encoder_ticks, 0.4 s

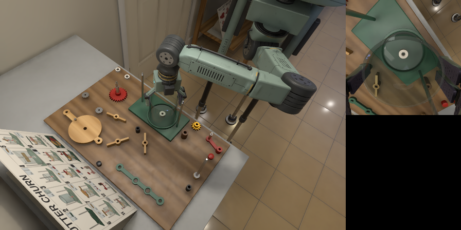R joints -21 109 80 109 -111 -92 -123, 588 -269 123, 0 0 -100, -54 84 0, 109. Torso joints 618. Base. Camera 1068 -128 807, -54 -11 -84, -36 93 11
1806,3291,2962,3289,783,997,651,109,618,0,0,2048

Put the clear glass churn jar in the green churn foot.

1807,3291,2962,3289,784,997,651,120,618,0,0,2048
